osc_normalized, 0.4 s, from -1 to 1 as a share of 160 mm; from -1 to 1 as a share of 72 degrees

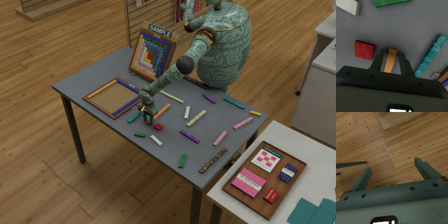R 492 -516 154, 33 -19 -93, -43 -90 3, 110. L 231 600 20, 0 0 -100, 98 -20 0, 38. Base. Camera -450 1771 1313, 32 -67 -67, -90 -43 0

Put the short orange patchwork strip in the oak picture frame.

[0.000, 0.000, 0.000, 0.000, 0.000, 0.000, -1.00, 0.001, 0.000, 0.003, 0.002, -0.006, 0.000, 0.78, 0.000, 0.000, 0.000]
